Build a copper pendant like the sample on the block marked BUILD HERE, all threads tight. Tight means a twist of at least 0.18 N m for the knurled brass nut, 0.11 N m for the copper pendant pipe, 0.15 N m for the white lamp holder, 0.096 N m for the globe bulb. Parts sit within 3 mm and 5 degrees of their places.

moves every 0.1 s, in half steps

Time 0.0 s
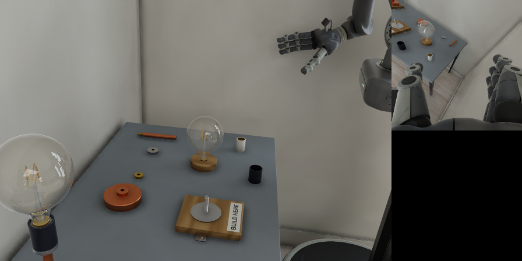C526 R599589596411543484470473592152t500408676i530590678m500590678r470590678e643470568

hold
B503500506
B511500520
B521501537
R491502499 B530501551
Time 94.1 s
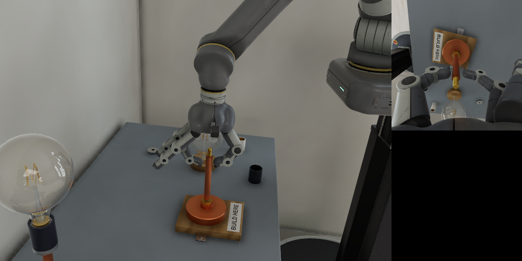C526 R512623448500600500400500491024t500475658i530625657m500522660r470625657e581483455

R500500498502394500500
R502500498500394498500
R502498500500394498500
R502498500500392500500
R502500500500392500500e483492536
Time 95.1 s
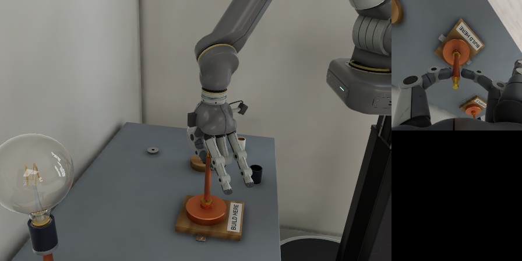C526 R513623448500600500556500417017t500479658i530625657m500518660r470625657e570478477

R500498500500450500500t500499500m500495500
R500500500500478500500m500495500
R500500500500492500500m500495500e502500496
R500500500500502500500t500503498i500499501m500496497r500499501
R500500500500512500500t500510495i500493506m500487492r500494505
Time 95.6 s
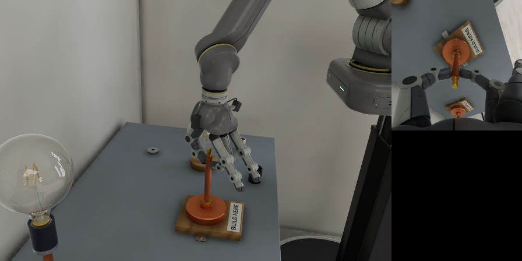C526 R513623448500600500567500426013t500478657i530624657m500514660r470624657e569478479

R500500500500538500500t500515492m500479486r500493506
R498498500500576500500t500515492i500492506m500478486r500492506
R498498500500600500500t500516492i500492506m500477485r500492506
R498498500500606500500i500492506r500492506
R498498500500606500500i500492505r500492505e520504458
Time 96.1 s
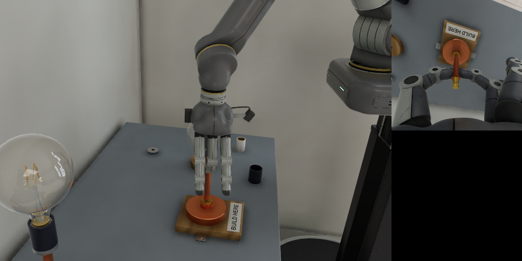C526 R512623448500600500493500400010t500481657i530612667m500514660r470612667e572479472

R498498500500608500500i500492505m500476485r500492505
R498498500500606500500i500492505r500492505
R498498502500606500500i500492505r500492505
R500498502502606500500i500492505r500492505
R500500502502606500500e524514452
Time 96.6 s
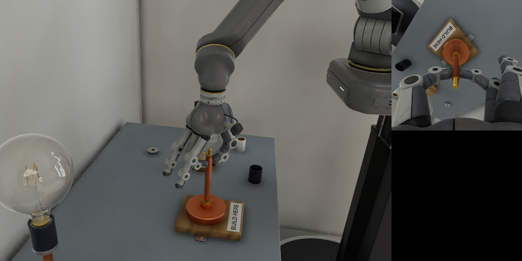C526 R512623448500600500411500455010t500481657i530600674m500514660r470600674e577481462

R500500502500606500500
R500500502500606500500
R500500504500606500500
R500500502500606500500e526524454
R502500502500606500500
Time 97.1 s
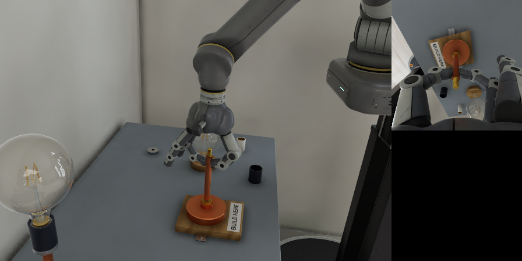C526 R512623448500600500416500553010t500481657i530598676m500514660r470598676e584486449

R502500502500606500500
R502500502500606500500
R502500502500606500500
R502500502500606500500e524538456
R502500502498606500500
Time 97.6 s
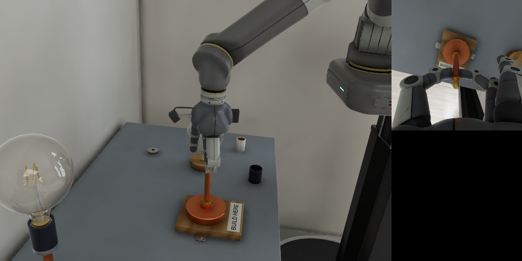C526 R512623449500600501502499600010t500481657i530598676m500514660r470598676e591495437

R504500502498606500500
R504500502500606500500
R502500500500606500500e523550460
R502500500500606500500
R502500500500588500500t500507496m500487493
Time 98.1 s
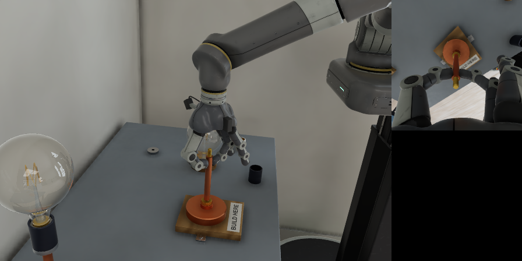C526 R513623448500600501586499551010t500481657i530598676m500514660r470598676e597507427

R502498500498552500500t500499500m500499500
R502498500498524502500t500498500m500501500
Rt500498500m500502500
Rt500497499m500503499
Rt500495500i500508496m500507499r500508496
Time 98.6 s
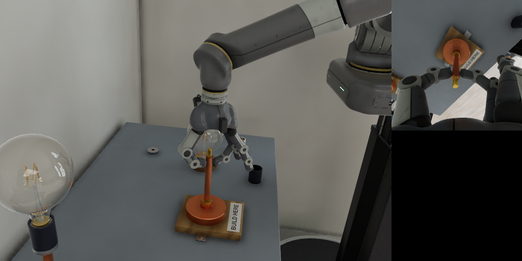C526 R513623448500600500594500535017t500477657i530598675m500517660r470598675e599510425

Rt500495500i500515491r500515491
Rt500498500i500514491r500514491
Rt500501500i500511492r500511492
R500500502500476500500i500511491r500511491
R500500502500432500500i500511491r500511491
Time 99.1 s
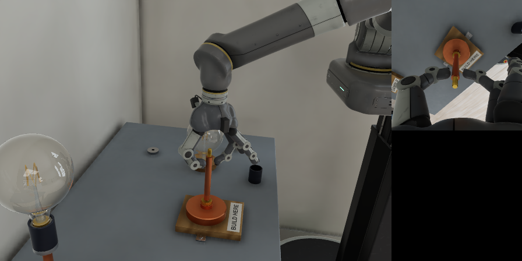C526 R513623448500600500587500549024t500475657i530618662m500523660r470618662e598509426

R498500502500400500500
R498500502502392500500e479456534
R498498502502392500500i500502498
R500498500500392500500r500501499
R498498500500392498500e475462538
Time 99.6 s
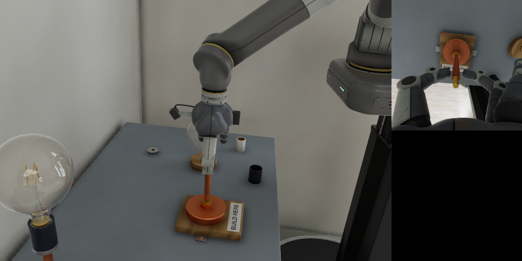C526 R513623449500600500502500600024t500475657i530624657m500523660r470624657e592496436

R498500502500392500500
R498500500500392500500
R498498500500392500500
R498498500500394500500
R500500498500394500500e479478538
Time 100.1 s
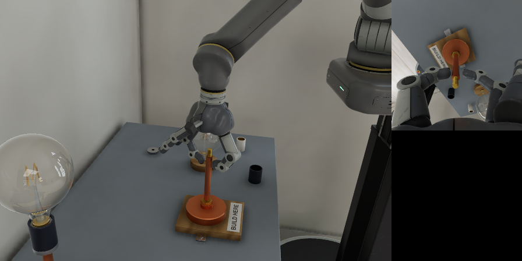C526 R512623449500600500414500552024t500475657i530625657m500523660r470625657e585487448

R500500498500392498500
R500498498500392500500
R500498500500394500500
R502500500500394500500
R500500498500394500500
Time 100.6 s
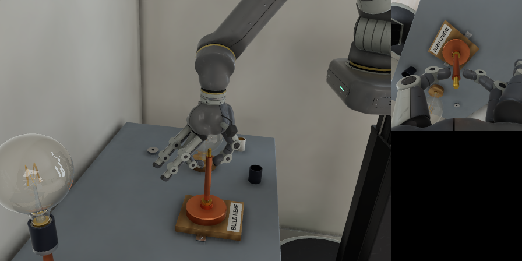C526 R512623448500600500412500452024t500475657i530625657m500523660r470625657e579482459

R500498498500392500500e483490536
R502500500502392500500
R502500500502394500500
R502498500500394498500
R502500502500392498500
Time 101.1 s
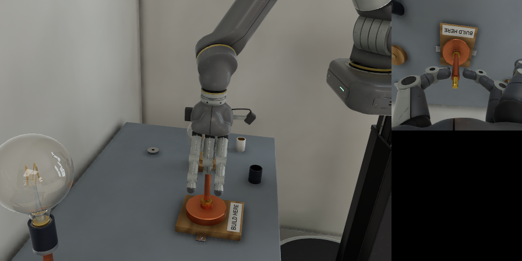C526 R512623448500600500498500400024t500475657i530625657m500523660r470625657e573479470

R502500502500392500500t500505500m500496500
R502500500500394500500e483498534
R500500500500414500500m500496500
R500500500500448500500t500498500m500496500
R500500500500478500500m500496500
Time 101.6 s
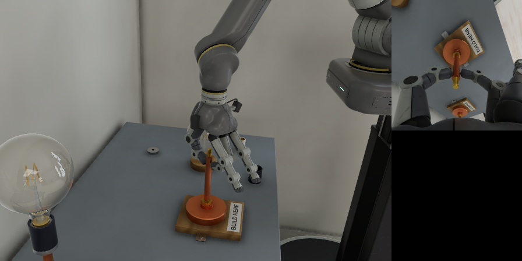C526 R513623448500600500568500426016t500478658i530625657m500517660r470625657e569478479

R502500500500494500500m500496500
R500500500500502500500m500496500
R500500500500512500500m500496500
R500500500500538500500t500504499i500499501m500496498r500499501
R498500500500576500500t500510496i500495504m500487493r500494505
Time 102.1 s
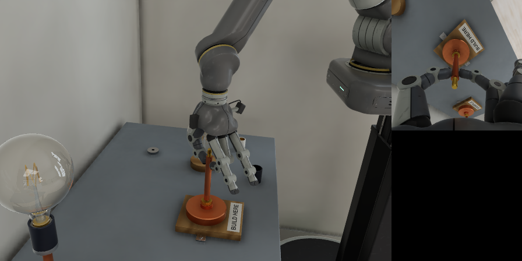C526 R513623448500600500552500414013t500478657i530624657m500514660r470624657e570478477

R496500500500600500500t500515493i500493506m500480487r500493506
R496500500500606500500t500515492i500492506m500478485r500492506e519504460
R498498500498606500500t500515492i500492506m500476485r500492506
R498498502500606500500i500492506r500492506
R498498502500606500500i500492505r500492505e522508456
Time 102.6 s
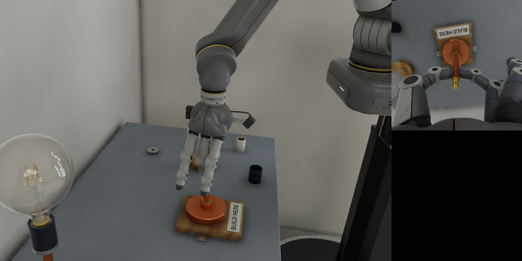C526 R512623448500600500454500411010t500480657i530612666m500513660r470612667e574480468

R498498502500606500500i500492505r500492505
R498500502500606500500i500492505r500492505
R498500504500606500500i500492505r500492505
R500500504502606500500i500492504r500492504
R500500504500606500500i500492504r500493503e524518454
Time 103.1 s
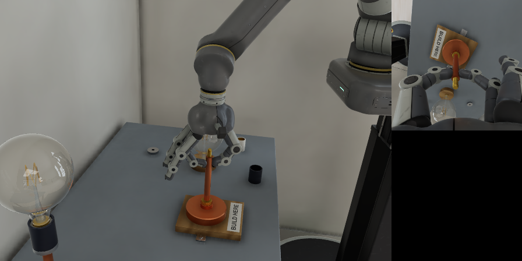C526 R512623448500600500400500494010t500480657i530600674m500513660r470599674e580483457

R502500504500606500500
R502500504500606498500i500496502r500496502
R502500504500606498500
R504500504500606500500
R504500504500606500500e526530456
